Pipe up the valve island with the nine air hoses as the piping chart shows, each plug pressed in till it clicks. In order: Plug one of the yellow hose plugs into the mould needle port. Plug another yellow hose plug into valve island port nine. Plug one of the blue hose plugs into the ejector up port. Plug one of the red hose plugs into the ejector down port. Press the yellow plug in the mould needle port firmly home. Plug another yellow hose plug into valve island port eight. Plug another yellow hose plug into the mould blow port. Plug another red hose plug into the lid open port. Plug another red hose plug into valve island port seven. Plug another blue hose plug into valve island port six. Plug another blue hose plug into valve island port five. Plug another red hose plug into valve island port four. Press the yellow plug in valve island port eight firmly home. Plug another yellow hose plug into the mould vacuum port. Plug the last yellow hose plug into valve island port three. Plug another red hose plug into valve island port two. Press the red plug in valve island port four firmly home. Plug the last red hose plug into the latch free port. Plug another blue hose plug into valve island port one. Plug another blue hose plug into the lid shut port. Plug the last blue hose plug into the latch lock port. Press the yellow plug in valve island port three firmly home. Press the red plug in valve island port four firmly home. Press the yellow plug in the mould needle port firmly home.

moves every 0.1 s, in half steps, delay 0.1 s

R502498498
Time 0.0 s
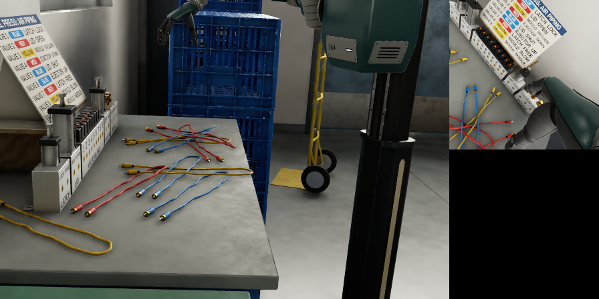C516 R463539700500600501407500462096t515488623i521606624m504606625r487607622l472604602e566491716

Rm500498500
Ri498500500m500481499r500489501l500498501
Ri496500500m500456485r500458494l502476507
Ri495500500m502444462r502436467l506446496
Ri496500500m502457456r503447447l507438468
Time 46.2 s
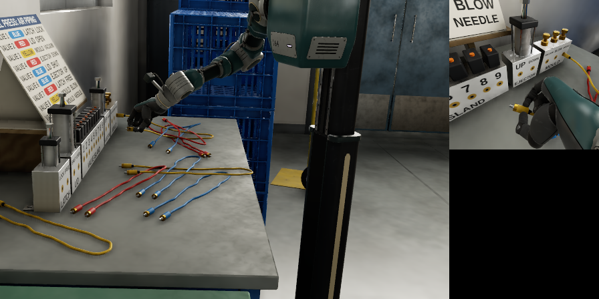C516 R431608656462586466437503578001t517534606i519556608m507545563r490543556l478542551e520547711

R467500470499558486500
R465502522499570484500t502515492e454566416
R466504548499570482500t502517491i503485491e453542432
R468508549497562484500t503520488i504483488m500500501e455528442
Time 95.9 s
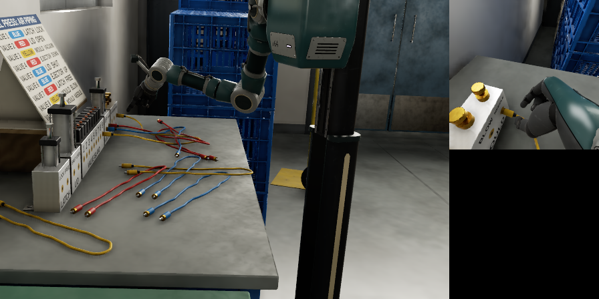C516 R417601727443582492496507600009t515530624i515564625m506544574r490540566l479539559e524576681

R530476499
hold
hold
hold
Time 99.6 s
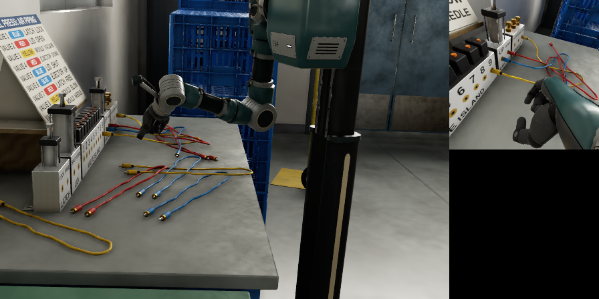C516 R439607632455589496493501600015t517525607i517566608m506544574r490540566l479539559e530586654

R519518393t500500499i500499500m499500500r500500501l500500501e487504429
R516526425500498496500t500501501i499502501m500500501r500500501l500500501e496500452
R512534453i499504502m500500502l500500501e501500470
R507524478t500500501
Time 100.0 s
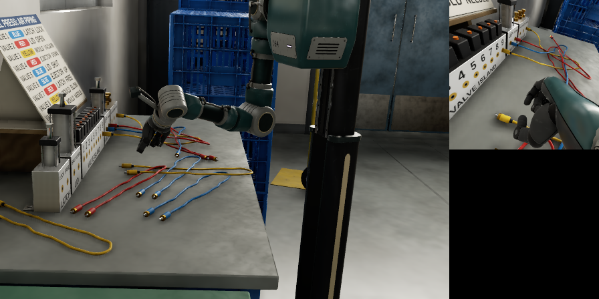C516 R443611613457590497492500600012t517528606i518565608m506544574r490540566l479539560e528588640

R502510490500500500500i500501500
R502500498
hold
hold
hold
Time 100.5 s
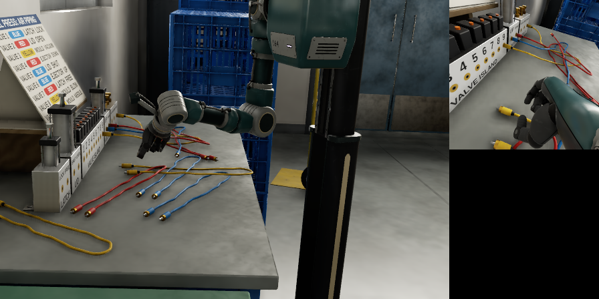C516 R443613612458591497492500600012t517528607i517566608m506544574r490540566l478539560e528588638

R486510499500498500500
R470524497
R464536496500498500500
R470540497500498500500
R482538497
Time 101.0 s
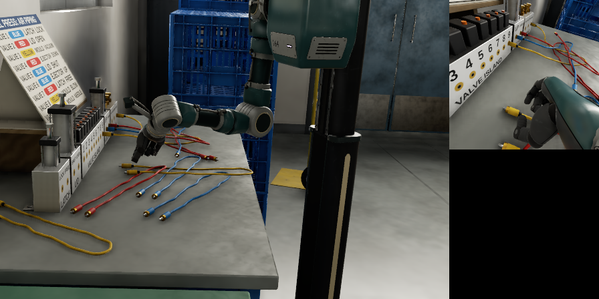C516 R438618611458591496491500600012t517528607i517566608m506544574r490540566l478539560e525587637

R492532500
R500518498
hold
hold
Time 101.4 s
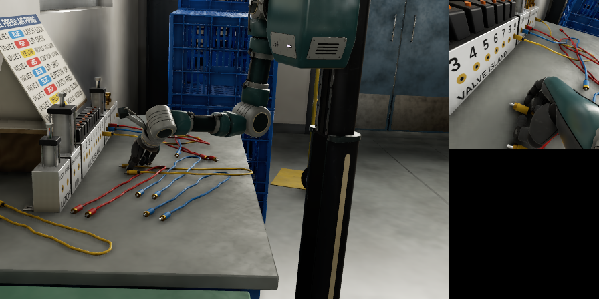C516 R435624611458591496491500600012t517528606i517566608m506544574r490540566l478539560e524587637

hold
hold
hold
hold
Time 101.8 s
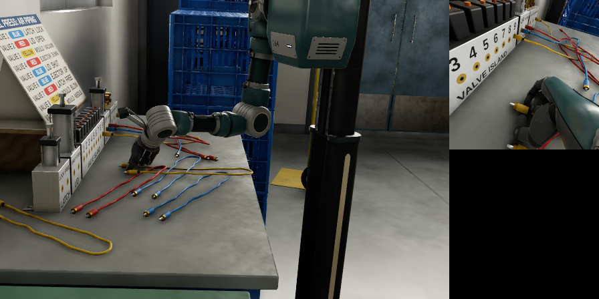C516 R435624611458591496491500600012t517528606i518566608m506544574r490540566l478539560e524587637

hold
Ri500499500
Rt500505500i500495500
hold
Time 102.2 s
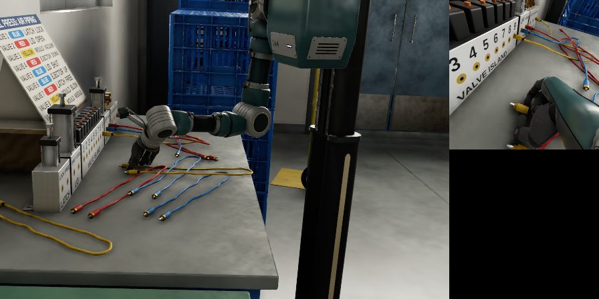C516 R435624611458591496491500600012t517528606i518566608m506544574r490540566l478539560e524587637

Ri500495500
Ri501495500
hold
Rt500501500i501495500
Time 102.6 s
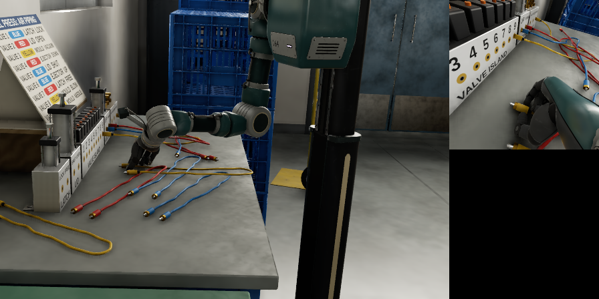C516 R435624611458591496491500600005t518533606i518561607m506544574r490540566l478539560e524587637

Rt500499499i500499499
Rt500504498i500496498m500500497r500500497l500500498
Rt501508496i501493496l501500497
Rt500508497m500500497r500500497
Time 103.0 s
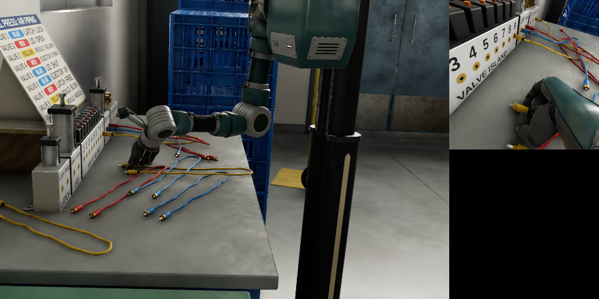C516 R435624611458591496491500600004t518532605i519558607m506544574r490540566l478539559e524587637

R502494500t500505498i501494498m500500497r500500497l501501497
R502484500t500502499i501497499m500500497r500500497
R504472500500500506500m500500497l501501498
R508460498499500512500m500500497r500500497l500500498e507500514
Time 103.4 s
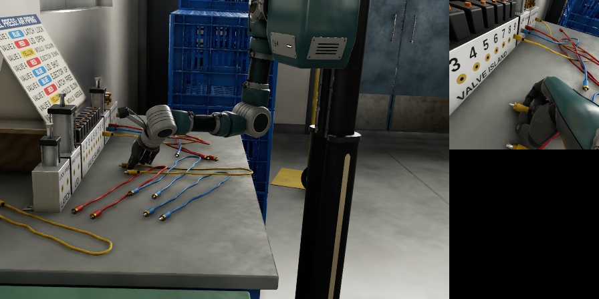C516 R435623611458591496491500600002t518534605i519558607m506544570r490540562l479540556e524587637

R510456500499500514500t500502499i500496498m500500497l500500498
R510456500499500514500
R508468500500500510500m500500497r500501498l500501498
hold
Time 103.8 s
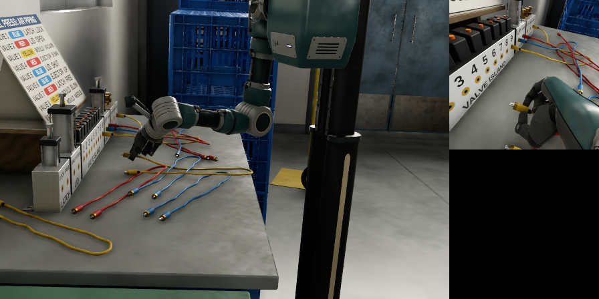C516 R436615611451587496491500600002t518534606i518558608m506544566r490540559l479540553e526587639

R502496498500500502500
Rm500501498r500501499l500501499
hold
hold
R499496526502506500500t500503498i501494497m500500501r499501499
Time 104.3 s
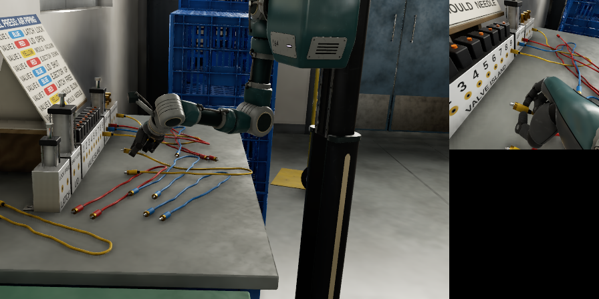C516 R437613611449586495491500600002t518534606i518558608m506545563r490541557l478542551e527587639

R493492556506516498500t501508496i502491495r499501500l500500501
R488486590508524498500t501511494i503488493e485500525
R483484605510530498500r500501500l501500500e479498529
R482482617512534499500t501513494i501487493m500500499r500501499e475496531
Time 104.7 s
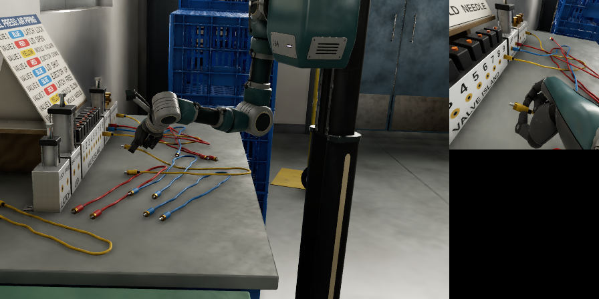C516 R435612621449586503500497600002t518534605i520557607m506545564r490542557l478542552e526587641

R482482621512536497500l500500499e471494527
R482482623512536495500e467494528
R478482617512532493500t503513493e461492528
R472488581519510487500
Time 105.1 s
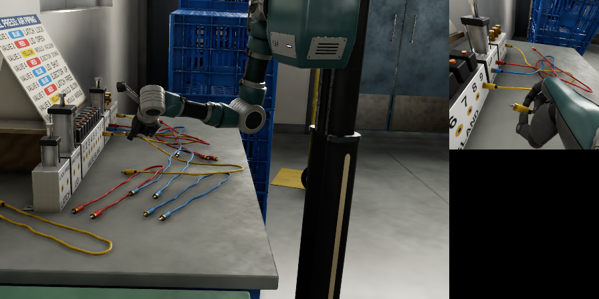C516 R432609643453586519520490597001t517534606i519557607m506545563r490543556l478542551e520586648

R462492534521484481500t503514492i503486492e465490516
R461500486523464477500e478494499
R462508458521456481500t502513493i502488493e484496495
R468524458517466487500
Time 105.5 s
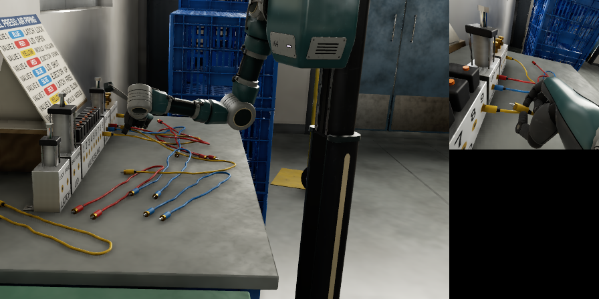C516 R425607656463588530516474595001t518535606i519557607m506545563r490543556l478542551e513585651

R471534477508480494500
R482526491504492498500i496488492
Rt504515492i495488492
Rt505514492m500501500
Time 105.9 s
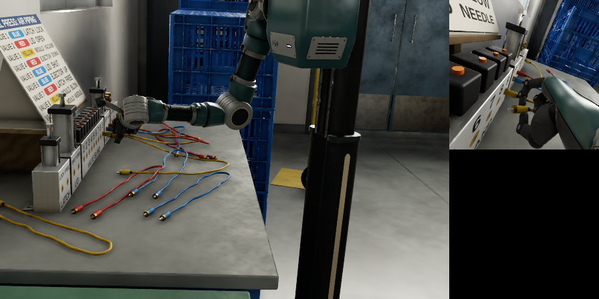C516 R419613651463588531498466594000t516535606i525555607m506545563r490543556l478542551e511584650

Rt505513493i501488493
Rt503513493
hold
hold
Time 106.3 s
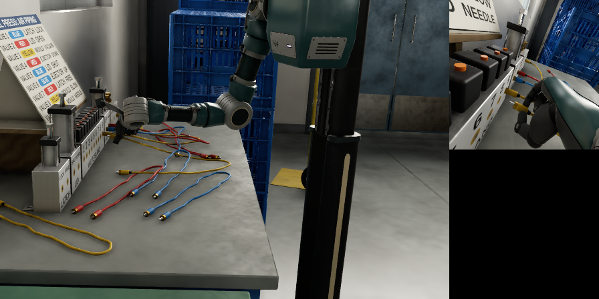C516 R419613651463588531498465594002t520534606i518557608m506545563r490543556l478542551e511584650

hold
hold
R494498500498498492500
R486500499499496486500
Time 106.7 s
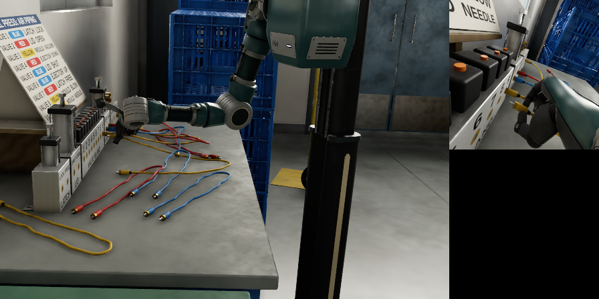C516 R419613651463588531498466594002t520534606i519557608m506545563r490543556l478542551e511584650

R478498499499494484500
R480500497501496488500
R484498497500498494500
R488498497
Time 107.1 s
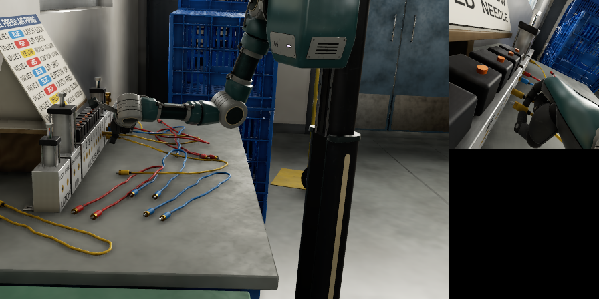C516 R415613651471591530492467594002t520534606i519557608m506545563r490543556l478542551e506583649

R490498498
R490498496
R492498498t501516492i503486491
Rt502519489i504483488
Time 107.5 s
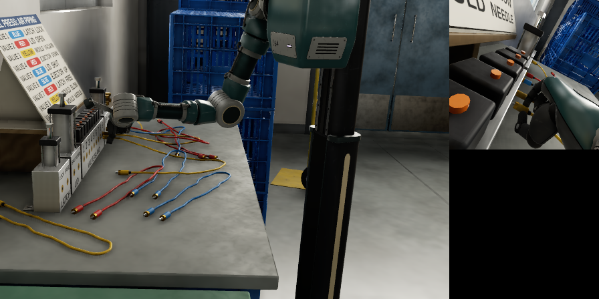C516 R413613650472591530492467594002t519535606i519557608m506545563r490543556l478542551e504582648

Rt502521487i504481486
Rt503523485i505479484
Rt504525483i506477482
Rt504526482i506476480
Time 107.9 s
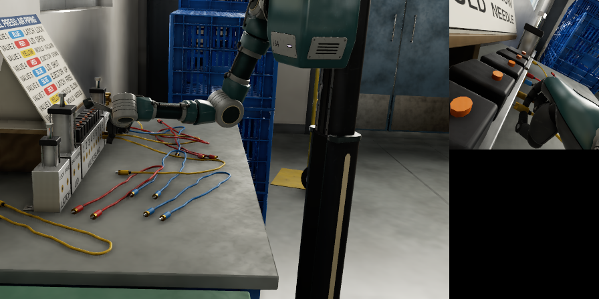C516 R413613650472591530492467594001t518535605i519557608m506545563r490543556l478542551e504582648

hold
hold
R492496496
R486496491
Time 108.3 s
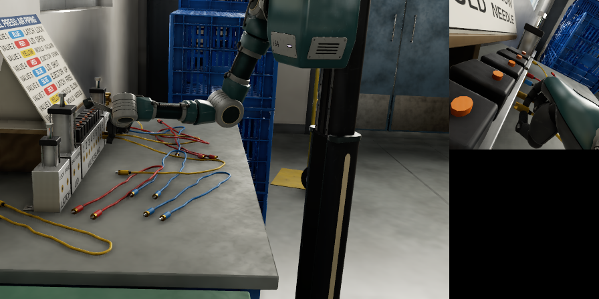C516 R413613650472591530492467594001t518535605i518557608m506545563r490543556l478542551e504582648

R482496491
R478494491
R476494491
R476496491
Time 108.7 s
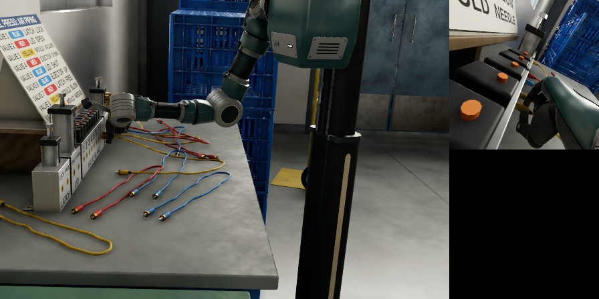C516 R412613650472591530492466594000t517536605i518557608m506545563r490543556l478542551e502582647

hold
hold
R494496496
R500498498
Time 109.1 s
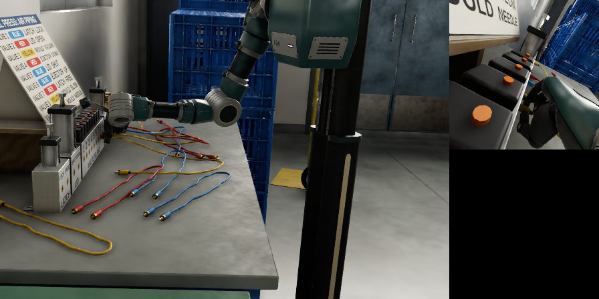C516 R411613650472591530492467594000t516536605i518558608m506545563r490543556l478542551e501581646

R502498498
hold
hold
R504498496
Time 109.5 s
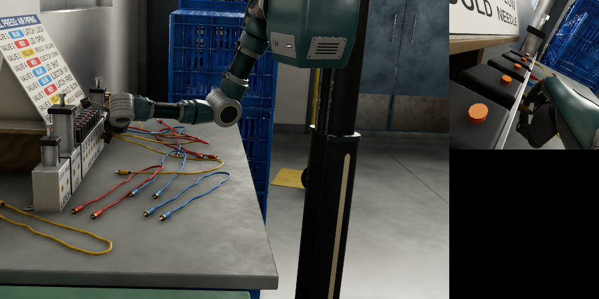C516 R411613650471591530492467594000t517536605i518557608m506545563r490543556l478542551e503582647

R506498496
R510498496
R512498497
R512498497
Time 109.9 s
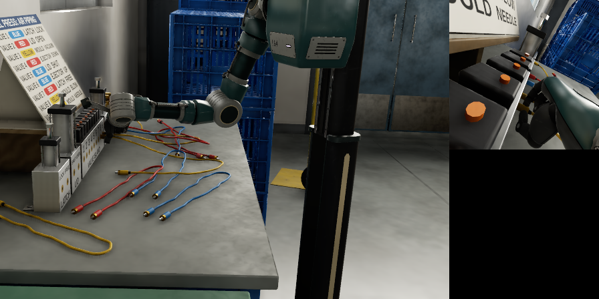C516 R411613650471591530491467594001t518536605i518557608m506545563r490543556l478542551e503582647

hold
hold
hold
hold
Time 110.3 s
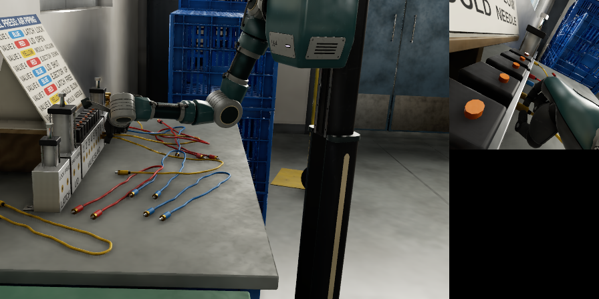C516 R412613650471591530491467594001t519536605i518557608m506545563r490543556l478542551e504582647

hold
hold
hold
Rt502525481i506475480
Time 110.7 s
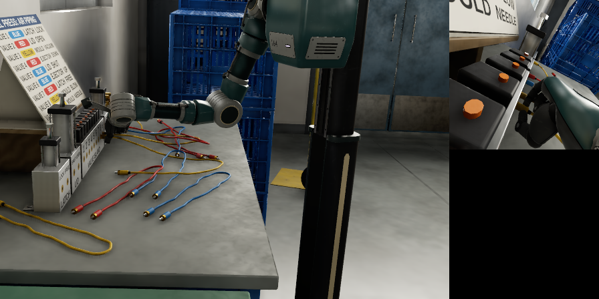C516 R412613650472591530491467594001t519536605i518557608m506545563r490543556l478542551e504582647

hold
Rt500519488i504481487
Rt500506497i501493497
R510496496t500499500i499500500
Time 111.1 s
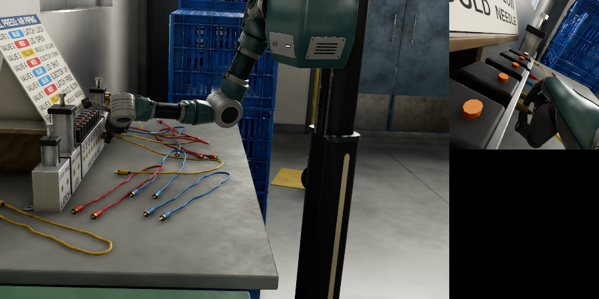C516 R412613650472591530491467594001t519536606i519557608m506545563r490543556l478542551e504582647

Rt501498500i500501500
R510492496t500498499i500502499
R516474493t500497500i500502499
R529456487496496498500t499494500i499507499m500499502r500499502l500500501e511502515
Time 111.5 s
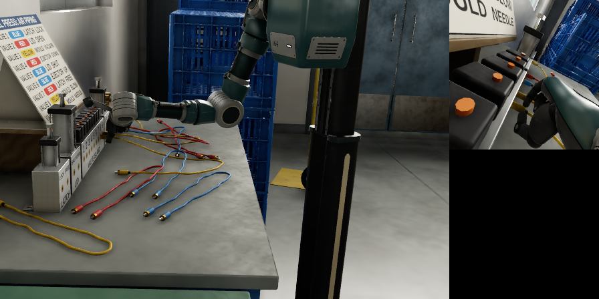C516 R413612649471591530491467594004t519533605i518559608m506545563r490543556l478542551e504582647

R551450490485480487500t499495501m500498506r500498503l501498503e543512522
R570458501473462477500t498497501m500498507r500497504l501497504e568516533
R583474514465448468500m500499507r500499506l501499504e584512554
R585488520468438466500m500500506r500500504l500500502e582500578
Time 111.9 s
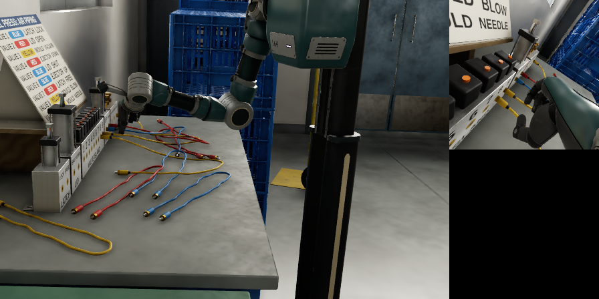C516 R422604647476596517477477595012t518528606i517566608m506543568r490541559l478540554e512584651

R589502522471430471500r500500503l500500502e592488596
R593508522477424479500r500500502l500500502e607472609
R597512523478420489500r500500502
R599514523480420497500m500500501r500500502l501500502
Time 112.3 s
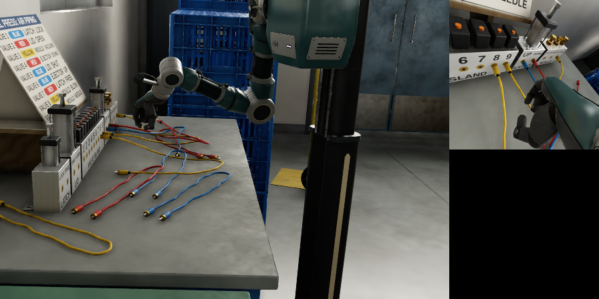C516 R440604651495599491435504576012t517528607i517566608m506543574r490540563l478539557e531583669

R597518521476424509500r500500502
R591518518473430517500
R579520516469440523500l500500501
R561522513471450523500
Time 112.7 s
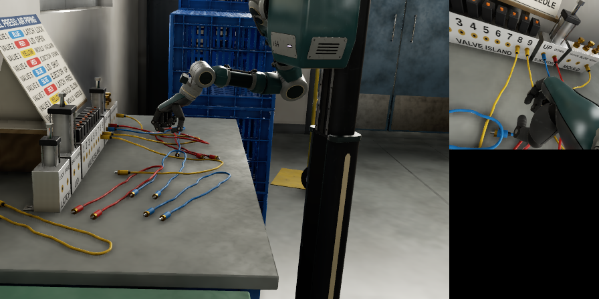C516 R459607654501597474405509531012t517528607i517566608m506543574r490541566l479539559e560566689

R541530512475466517500
R524536509484480509500
R510528504
hold
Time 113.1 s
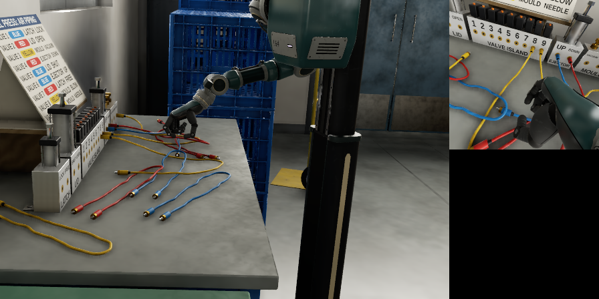C516 R469613656499591458400500503012t517528607i517566608m506543574r490541566l478539559e569547702

hold
hold
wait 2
R498502498
hold
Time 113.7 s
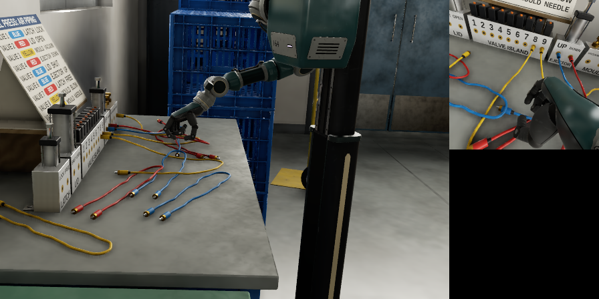C516 R469613656499591458400500503012t517528607i517566608m506543574r490541566l478539559e568546703

R498502496
hold
hold
R500502496
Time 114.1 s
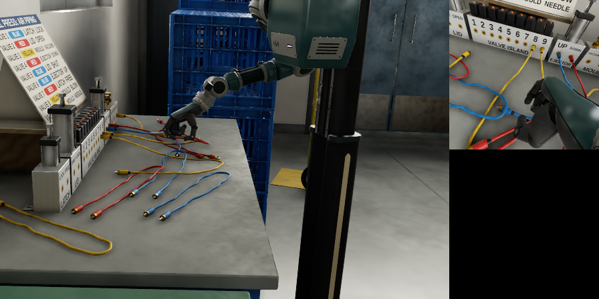C516 R469614656499591458400500503012t517528607i517566608m506543574r490541566l478539559e568547703

R499512484500498498500
R500524468500498494500
R498534460500498492500
R498538462500498492500
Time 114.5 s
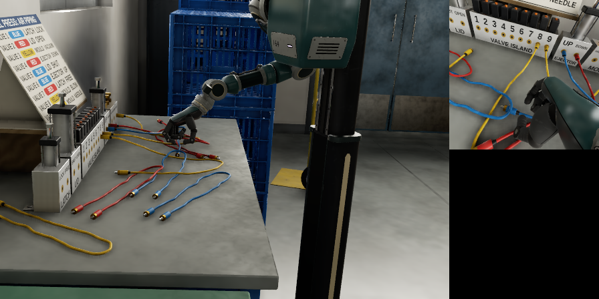C516 R469617652501591458400503502012t517528607i517566608m506543574r490541566l478539559e567549702

R497536476
R499532488
R500518496
hold
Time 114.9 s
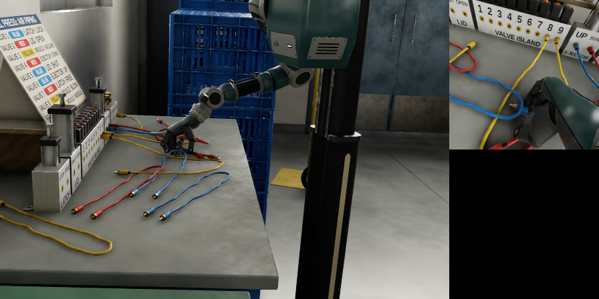C516 R469624648504591458400505501012t517528607i517566607m506543574r490541566l478539559e564555698

R502502498t500499500
hold
Ri500500501r500499500
hold
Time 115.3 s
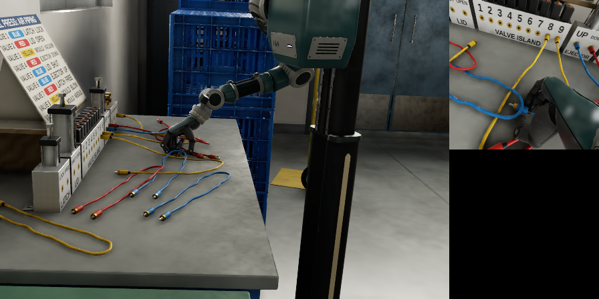C516 R469624648504591458400505501012t517528607i517566607m506543574r490541566l478539559e564556698

Rt500505500i500496501
hold
Ri500495500
Ri501495500
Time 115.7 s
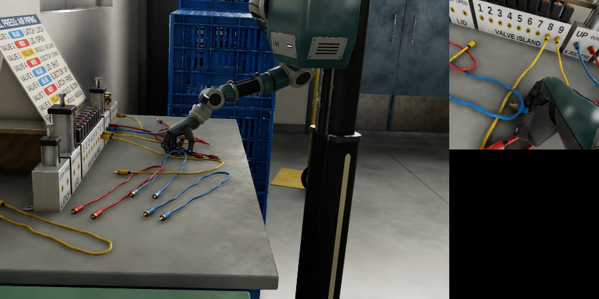C516 R469624648504591458400505501007t518531607i518563608m506543574r490540566l478539559e564556698

Ri501495500
Rt500502499i501495500
Rt500503499i499500500
Rt500503498i500497499m500500499r500501499
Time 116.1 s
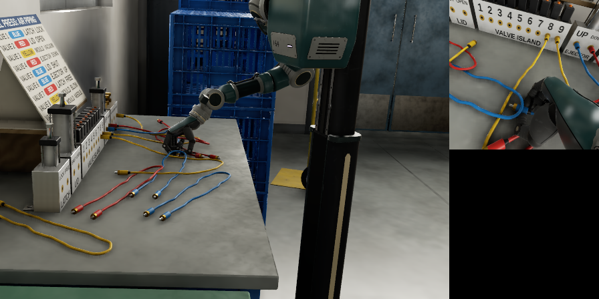C516 R469624648504591458400505501004t518532607i519558608m506543574r490540566l478539559e565556698

Rt500507497i501493497m500500497r500500497l501500498
Rt501510495i502490495
R500496500t501510495i502490495m500500497r500500497l501500497
R500488504t501509496i502492496m500500497r500500497
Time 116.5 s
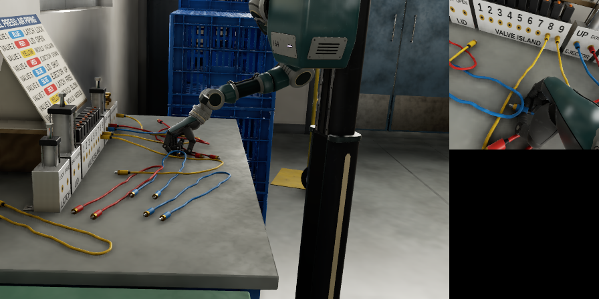C516 R469624648504591458400505501002t518533606i519557607m507543572r490540564l479539558e565556698

R499482516496500500500t501505498i501495498m500500497r500500497l501500498
R500482532490500500500t500504498i500496498m500500497r500500497l500500498
R500472548486500501500m500500497r500500497l500500498
R500450552486500501500t500505498i500495498m500500497l500500498
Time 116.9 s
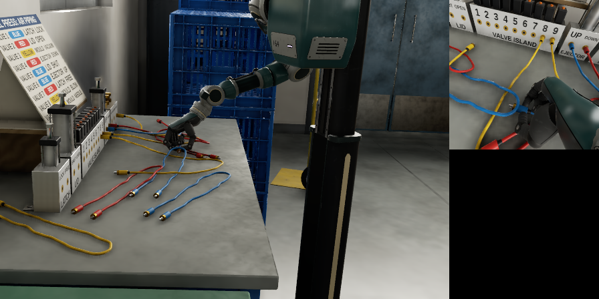C516 R469621652504589454400505501002t518534606i519557608m507543568r490540560l479540555e564551702

R498446540490500502500t500504498m500500497r500501497l500501498e486424549
R499466516494500500500m500500497l500501498
Rt500505497i501494497m500501498
Rt500504498i501495497m500501498r500501499l500501499
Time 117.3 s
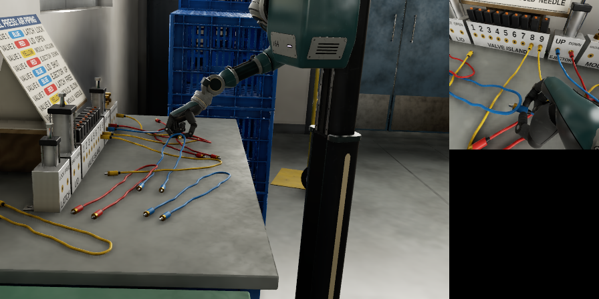C516 R469613659504586448400505501002t518534606i518557608m507543564r490541557l478540552e562538711

R500500498r500502499l500501499
Rm500501499
Rt501505498i501494498
hold
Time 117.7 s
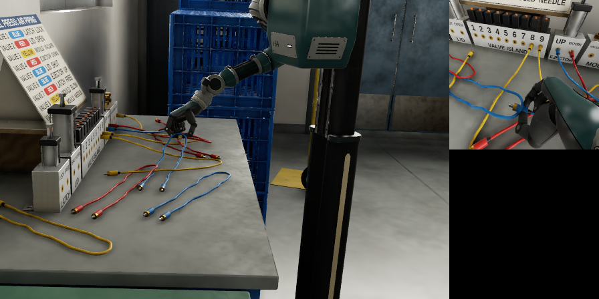C516 R469613659504586448400505501003t517534606i518557608m507545563r490542556l478541551e561537712

hold
hold
hold
hold
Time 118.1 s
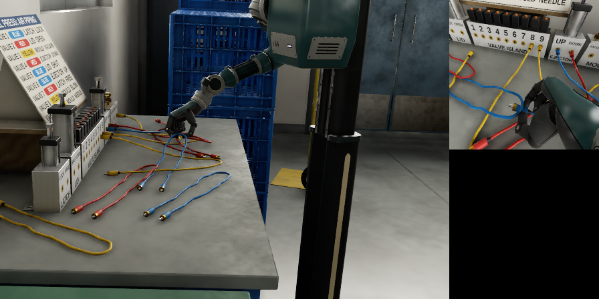C516 R469613659504586448400505501003t518533607i518557609m507545563r490542556l478541551e561537712

R524502503504516502500t500507497i501493496m500500501
R552506508506528502500t501511494i502489493r499500501l501500501
R584506512510518502500t502516491i504485490e620508426
R595506515512492503500t502515492i503486491r500501500l501500500e595480444
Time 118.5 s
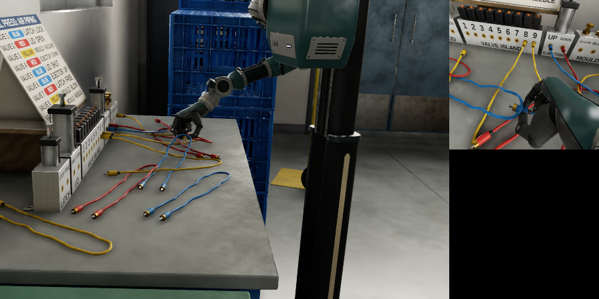C516 R475613660497587450401504513002t517534606i518557608m507545563r490542557l478541552e571541705

R581506516512468505500i503486492r500501499l500500499e564480461
R560506511508454504500t502516491i503485491m500500499e533492478
R546504506506444502500e508502490
R542506506504434502500e494518494
